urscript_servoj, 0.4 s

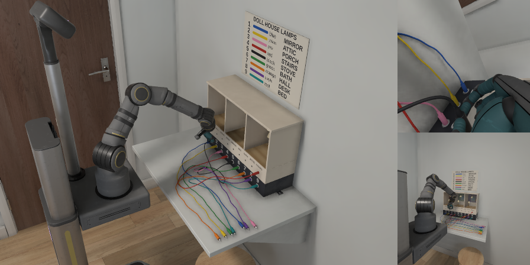R joints -35 40 -42 94 -107 -51 43, 567 91 128, 39 -19 -90, 9 98 -17, 1, tips 14 29 90, 16 48 92, 5 38 53. Torso joints 557. Base. Camera -234 -1272 1189, 40 74 -54, 88 -47 0
servoj([-0.6071, 0.6977, -0.7292, 1.6490, -1.8706, -0.8954, 0.7457])
rq_move(251)
set_thumb([0.014, 0.029, 0.090])
set_index([0.016, 0.048, 0.092])
set_middle([0.005, 0.038, 0.053])
set_torso([0.557])
set_base([0.000, 0.000, 0.0000])

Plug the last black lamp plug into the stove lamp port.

servoj([-0.5237, 0.9074, -0.6619, 1.3660, -1.8584, -0.9648, 0.7857])
rq_move(255)
set_thumb([0.016, 0.044, 0.082])
set_index([0.018, 0.033, 0.083])
set_middle([0.005, 0.038, 0.052])
set_base([0.000, 0.000, 0.0001])
